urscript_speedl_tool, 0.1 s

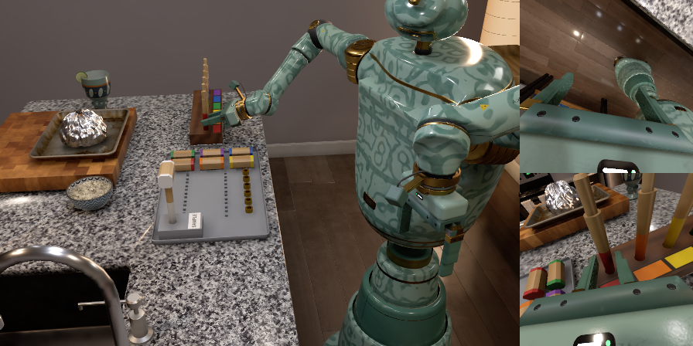R -191 752 1598, -92 35 18, 20 0 98, 30. L 262 564 690, 0 100 0, -34 0 94, 110. Base. Camera 837, -1 52 86, 100 2 0

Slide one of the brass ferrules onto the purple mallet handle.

speedl(in_tool([-0.004, 0.001, -0.073, 0.00, 0.00, 0.00]), a=5) # right
rq_move(186) # right
speedl(in_tool([0.000, 0.000, 0.000, 0.00, 0.00, 0.00]), a=5) # left
rq_move(0) # left
set_base([0.000, 0.000, 0.00])
